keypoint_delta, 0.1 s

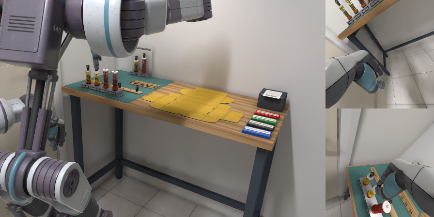R -325 351 1452, -1 100 -1, -24 0 97, 0, tips 21 46 153, 25 69 155, 9 56 79. L -442 644 1131, 0 100 0, -19 0 -98, 20, tips 22 -38 153, 30 -78 154, 6 -78 154. Base. Camera 1333, 2 36 93, 100 -6 0

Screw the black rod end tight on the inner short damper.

R499500500493501496513500506t502511497i502489496 L500500500500500495501500504t500500500i500499500m500500500 B500500500
